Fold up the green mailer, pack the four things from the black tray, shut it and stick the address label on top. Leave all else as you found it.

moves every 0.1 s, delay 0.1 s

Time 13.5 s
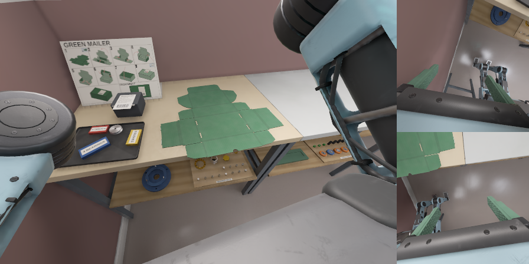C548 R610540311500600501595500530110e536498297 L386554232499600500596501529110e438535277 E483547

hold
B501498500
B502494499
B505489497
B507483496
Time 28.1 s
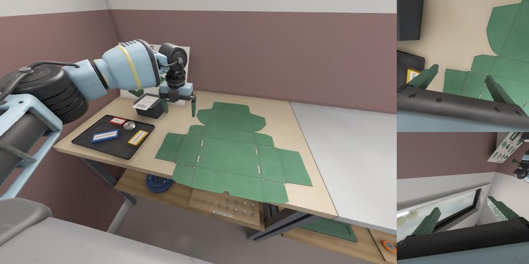C546 R619525322453487587418542462110e633576211 L478586360500600500598500479110e423534306 E512545

R464545530494490480500e496499526
R459541526495487481500e494499529
R458538522496486481500e493497529
R458537519497486481500e493494528
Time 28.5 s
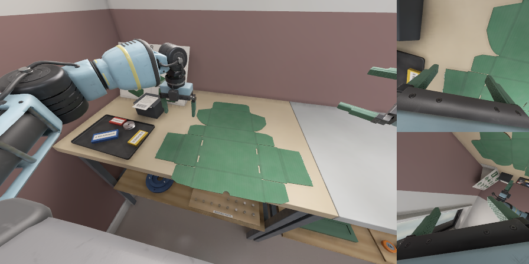C546 R603544334440510579442563448110e632574219 L478586360500600500598500479110e423534306 E512545

R458537516497485480500e492493528
R460534513498484479500e492491528
R463532510498484480500e492489527
R465531507498484480500e491487526
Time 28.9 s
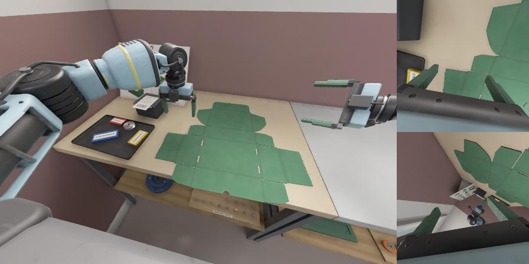C546 R585560340430532563477574437110e629572232 L478586360500600500598500479110e423534306 E512545

R469529504499483480500e491486524
R474528502499483479500e491485523
R478526501499484480500e491484522
R482523500500484480500e491482521
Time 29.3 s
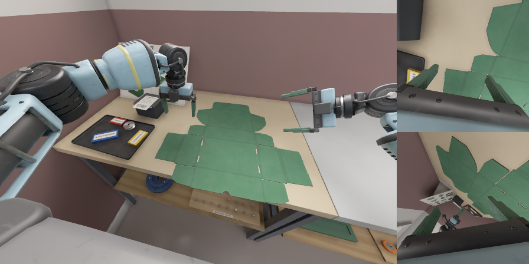C546 R572573342430556545517574435110e624566243 L478586360500600500598500479110e423534306 E512545

R487522498499484481500e491482519
R491519497499485481500e491482518
R495517497499485481500e491482516
R499514497499486482500e491481515
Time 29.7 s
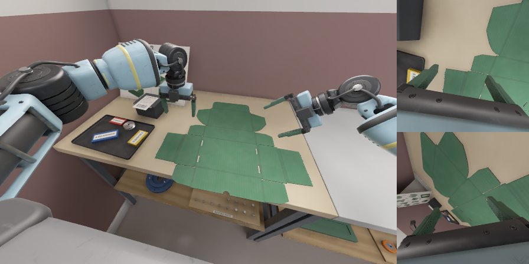C546 R567583341442577527556561444110e619556253 L478586360500600500598500479110e423534306 E512545

R503512497498487483500e491481513
R506510497498487484500e491481512
R508508497498488485500e491483512
R509505497498489485500e492483509
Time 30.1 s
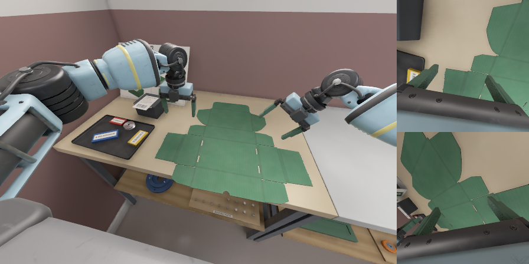C546 R569588340457589516577545455110e617550257 L478586360500600500598500479110e423534306 E512545

R511504497498491486500e493483508
R512501498498492487500e493484507
R513500498497492488500e492487507
R513499498497493489500e493486506
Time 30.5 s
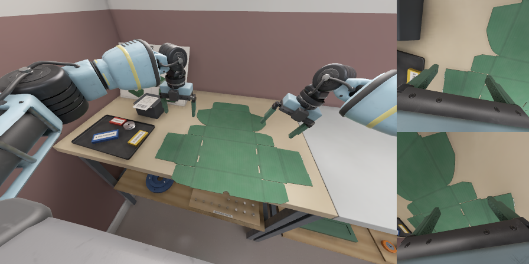C546 R574589339475596508590526466110e613543261 L478586360500600500598500479110e423534306 E512545

R512498498498494490500e495487504
R511497498498494490500e495489503
R512496498498495491500e495488503
R510496499498496493500
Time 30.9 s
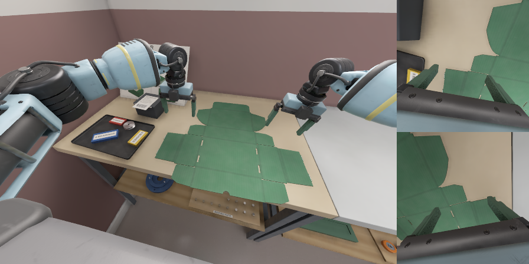C546 R579588338490599503596511474110e611537263 L478586360500600500598500479110e423534306 E512545

R509496499499497494500
R507499499499497495500
R506498499499498496500
R504498499499499498500
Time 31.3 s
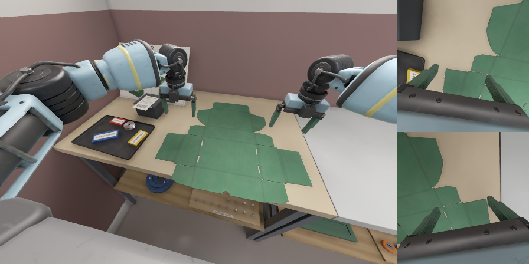C546 R584587338499600501598501479110e609535264 L478586360500600500598500479110e423534306 E512545

R502498500499499499500
hold
hold
R501510500500501499461 L500509500500500500461
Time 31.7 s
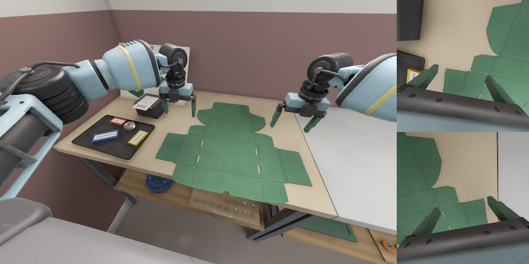C546 R584586338500600500598500480110e609534264 L478586360500600500598500479110e423534306 E512545

R501519500500501499460e501504499 L500518500500500500460
R501519500500500500460 L500519500500499501460
R501512500501500500460 L500514500501499501460
R501506500501500500470 L500506500501500500500
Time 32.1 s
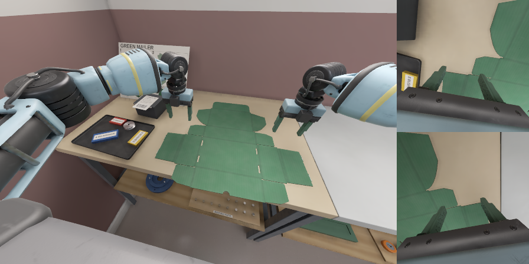C546 R584592338500600500598500479073e609535264 L478592360499600500598501480069e423537306 E512545

hold
hold
hold
R495510502500499500500 L495511502500499500500
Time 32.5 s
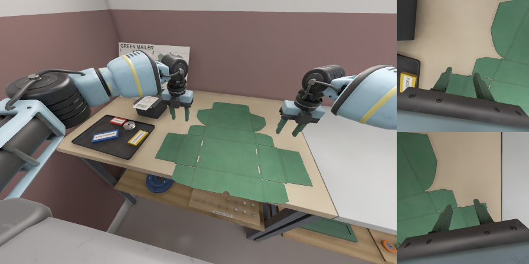C546 R585593338500600501598500479050e609536264 L478593360500600501598501480050e422538307 E512545

R491519504500498500500 L490521503500498500500
R493515503 L491517503
R497504501500499500500 L497504502500499500500
hold
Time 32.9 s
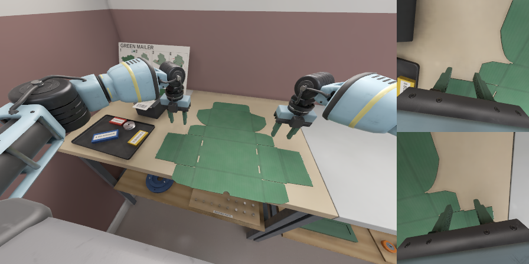C546 R582599339501600500598500481050e608539265 L475599361500600500598500482050e421540306 E512545

hold
hold
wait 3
R501499500
hold
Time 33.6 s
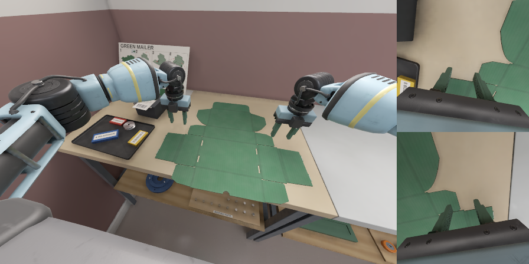C546 R582599339500600500598500482050e608539265 L475599361499600500598501482050e421540307 E512545

hold
hold
R499512501 L501514499
R497523501 L502527499
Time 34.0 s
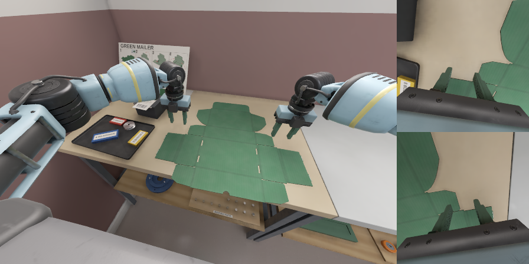C546 R582599339500600501598500482050e608539265 L475599361500600501598501482050e421540307 E512545

R497524501 L502525500
R499515501 L501513500
R500507500 L501505499
hold
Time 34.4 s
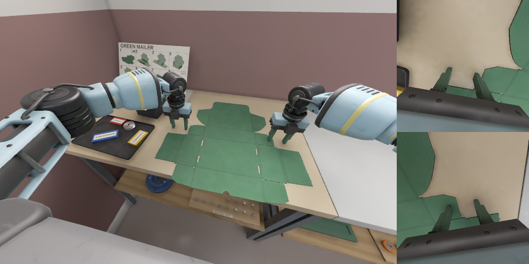C546 R581607339500600501598500482050e607543266 L476608361500600501598501482050e422545307 E512545

hold
R500506499 L504502499
R500508499 L508501498
L510501498
L508500499
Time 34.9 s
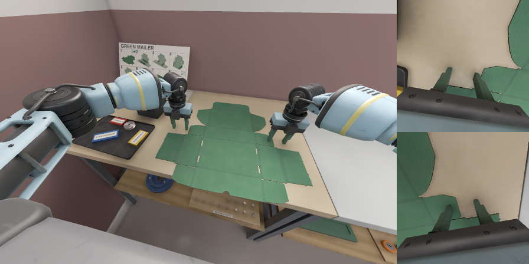C546 R581607339500600501598501481050e607543266 L477608361499600501598501482050e423545307 E512545

L504498500
L504495500
L505491500
R500508499 L506487500
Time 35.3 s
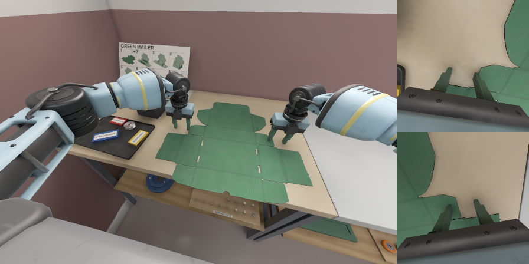C546 R582607339499600501598501481050e607543266 L478607360499600501598501482049e424544307 E512545

L508483499
L511480499
L514480498
L517482497
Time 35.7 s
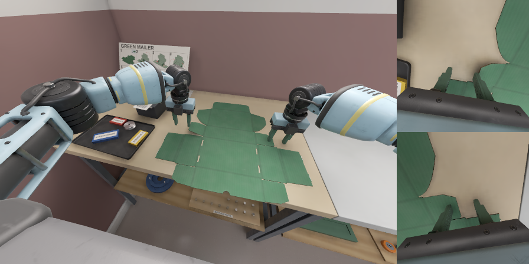C546 R582607339499600501598501481050e607543266 L481599360498600500598502482049e426540307 E512545

L519485497
L521488497500501499515
L525495496
L527503495499500500527
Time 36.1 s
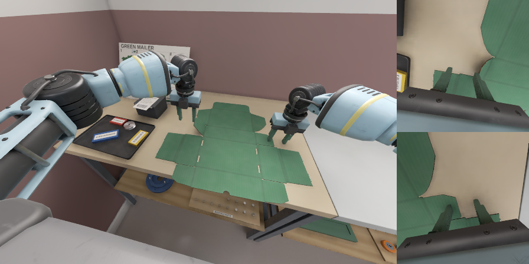C546 R582607340499600501598501481050e607543266 L487592359499600501598501482055e430538308 E512545

L526507496
R501508499 L524510497500500500522e520501499
L519516497
L514521498
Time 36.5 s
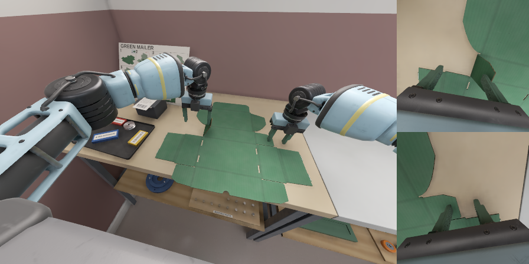C546 R581607339499600501598501481050e607543266 L497595357499600500598501482096e439539308 E512545

L510524499
L511522499
L522513497
R501506499 L533505494
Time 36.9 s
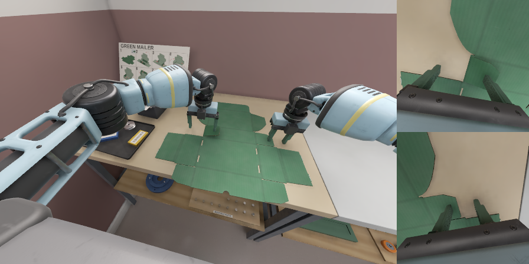C546 R581607339499600501598501481050e607543266 L503604356499600500598501482100e444543307 E512545

R501499499 L526504495
R505491498 L511506498500500500500
R517490497 L501508501
R527495495 L499509500
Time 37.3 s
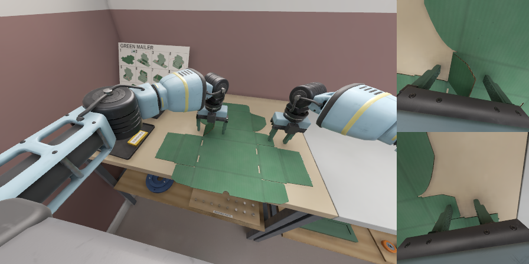C546 R582605339500600500598500482050e607542265 L512606354499600500598501482100e452544305 E512545

R521504495 L500507499
R510510498
R501510501 L499507499
R498507502
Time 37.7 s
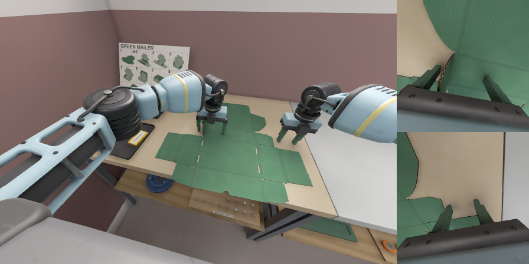C546 R590606337500600501598500482050e611543263 L512607354501600501598499482100e452545306 E512545

R494503502
R491501502
R490501502
R492501502
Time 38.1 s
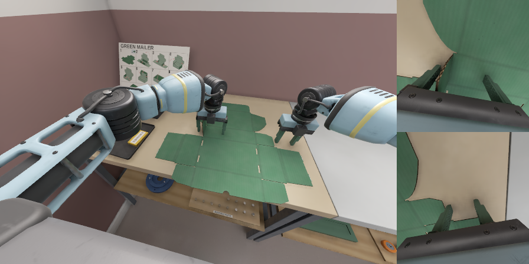C546 R588607338501600500598499482050e610544264 L512607354501600500598499482100e452545306 E512545

hold
hold
R497499501
R497496501
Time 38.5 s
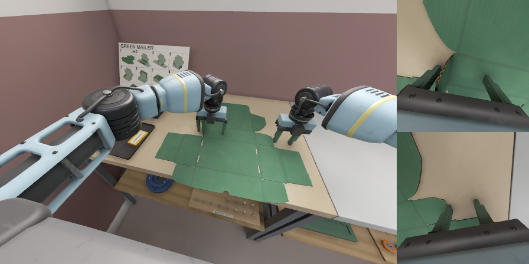C546 R587607338501600500598499481049e609544264 L512607354501600500598499482100e451545306 E512545

R496491501
R494487502
R492483502
R489481503
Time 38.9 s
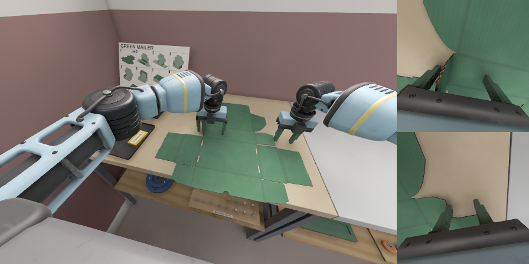C546 R587603338501600500598499481049e609541265 L512607354501600500598499482100e451545306 E512545

R486481503
R484483504
R481485504
R479488504500500501515
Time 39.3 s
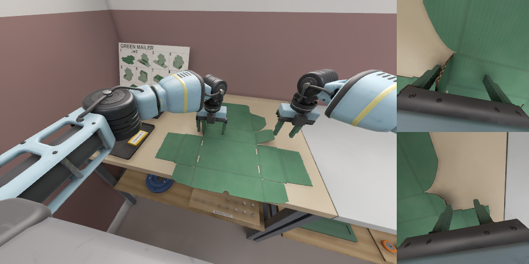C546 R582595339501600500598499481049e607537266 L512607354501600501598499482100e452545306 E512545

R476496505e488494508
R473504506500499500528
R474509506
R476510505500500500522
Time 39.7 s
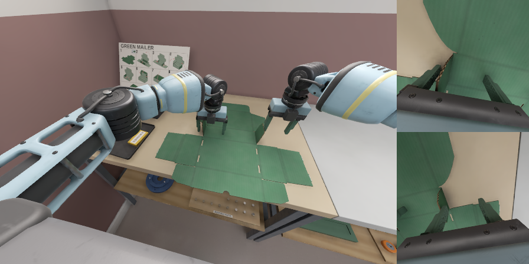C546 R573592341501600501598499482078e603536269 L512607354502600500598498482100e452545306 E512545

R481516504
R486522504
R491524502
R491522502
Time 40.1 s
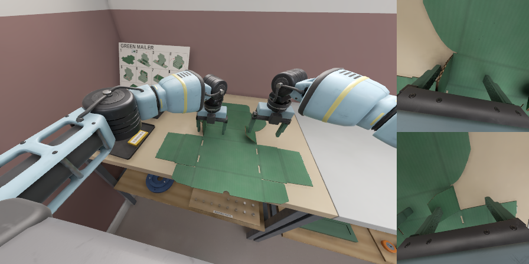C546 R565599342501600501598500482100e598539272 L512607354502600500598498482100e452545306 E512545

R479513505
R468503506 L499504499
R472493498 L498492495
R487486486499500500500 L496480488
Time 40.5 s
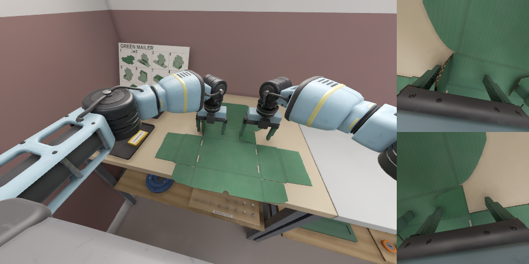C546 R554604343500600501598500482100e591542275 L512607354501600500598499482100e451545306 E512545

R498483472 L493476476
R500489461500500500488 L488484464500500501490
R506493456 L477491461
R513495455500500500484e537490474 L466495463500500500481
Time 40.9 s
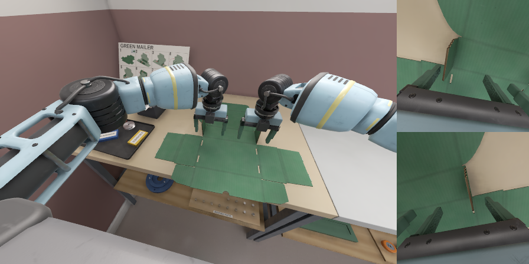C546 R553599332501600501598499481093e600538271 L509599344500600501598500482098e441540307 E512545

R518495455e537493471 L458496465
R521495455499500500489e535496469 L454496467499500500489e447494493
R522496455e533497467 L453496468e448494489
R522495456499500500490 L453495469499500500489e448494485
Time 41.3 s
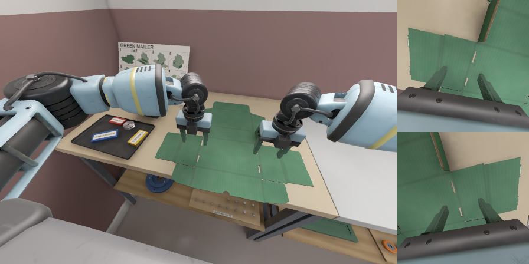C546 R560597312501600501598499481066e616536258 L492597328500600501598500482068e419537306 E512545

R522498456499500500500 L453498468
R520496460499500500494 L455496470499500501494
R517497466 L462497475
R512498475 L472498482
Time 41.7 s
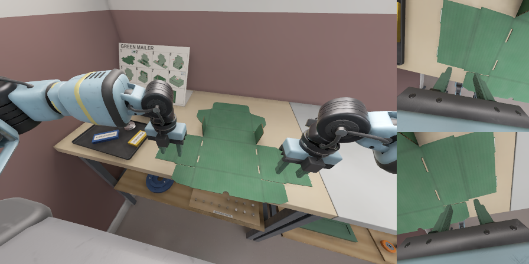C546 R570596294501600501598500481050e628535243 L472596315500600501598500482050e397537299 E512545

R507499487500500500500 L485499490
L495500497500500500500
hold
hold
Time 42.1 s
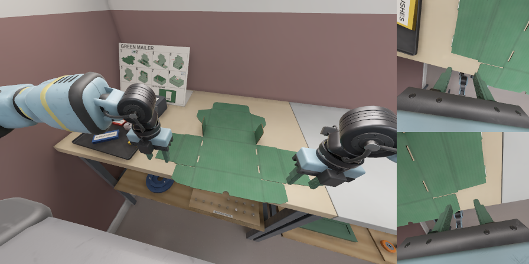C546 R573595287500600501598500481050e632536237 L465596309500600501598500482050e389537294 E512545

hold
hold
R496512500 L502513499
R493524500499499501500 L503525499499500500500
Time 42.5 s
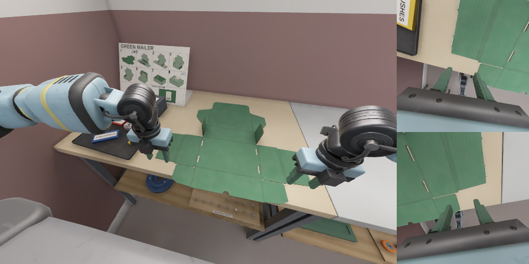C546 R573596287500600501598500481050e632536237 L465596310500600501598500482050e389537294 E512545

R494525500 L503526499
R498520500500500500500 L503521500
R499516499 L502515500e503505502
R500513499e499502502 L501510499e501501501
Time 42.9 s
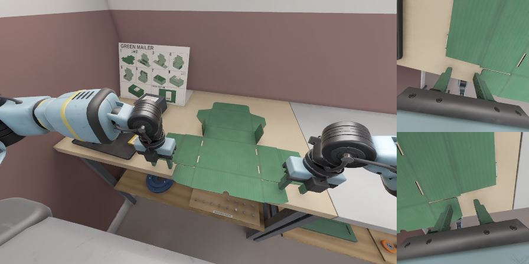C546 R571606287500600500598500482050e631540239 L466607309500600499598500482050e391542295 E512545

R500507500 L500505500
hold
hold
R500506500 L504501500
R500508500 L508500499
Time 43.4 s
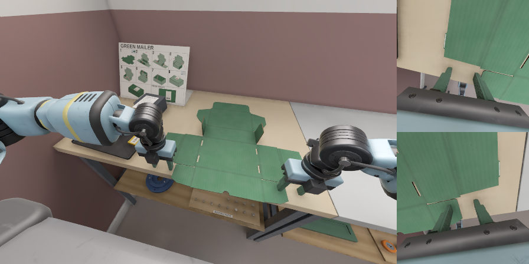C546 R571607287499600500598501482050e631540239 L466608309500600500598500482050e391542296 E512545

L509500499
L507500500
L506499500
L505496500
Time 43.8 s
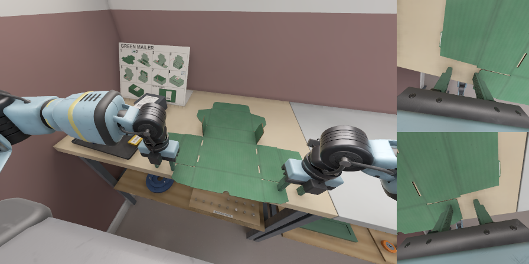C546 R571607287499600500598501482049e631540239 L468608309499600500598501482049e394542297 E512545

R500508501 L506490500
L507486499
L509484499
L512482499
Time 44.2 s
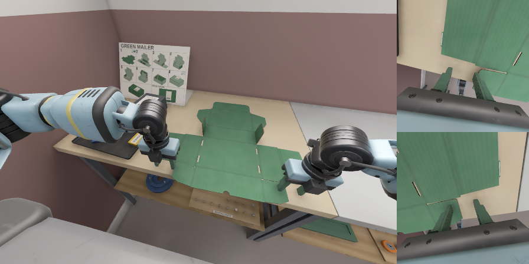C546 R571607287499600500598501482049e631540239 L469604308498600500598502482049e395540298 E512545

L515481498
L517483498
L519485497
L521489497500500499515
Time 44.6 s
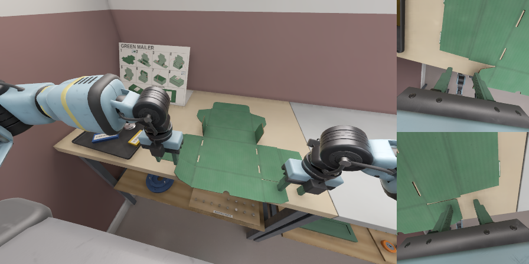C546 R571607287499600500598501482049e631540239 L473596308499600500598501482049e398537299 E512545

L524496497e520493508
L527506496500501500523
L527508496
L524510496500500500522
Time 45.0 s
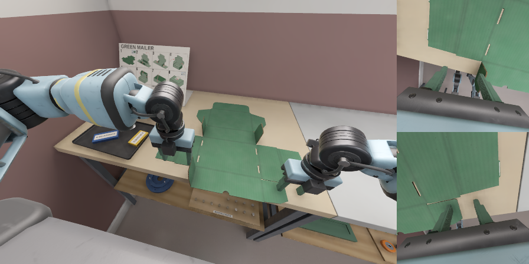C546 R570608287499600500598501482049e631540239 L483594306500600500598500482078e406535303 E512545

L519515498
L514521499
L510524499
L511522499
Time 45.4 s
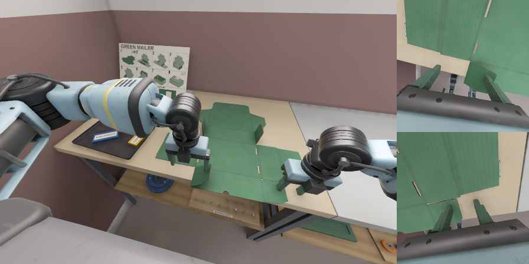C546 R570608287499600500598502482049e631540239 L491600305499600500598501482100e415538306 E512545

L522513497
R501506500 L532504495
R502499500 L526504495
R505491499 L511506498
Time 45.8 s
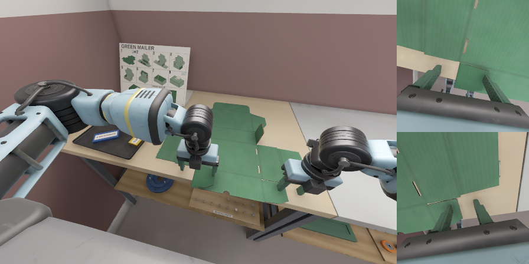C546 R571608287499600500598501482049e631540239 L500605303500600500598500482100e424542307 E512545

R517490497 L501507501e503500500
R527495495 L499509500
R521504496 L500507499
R509510498
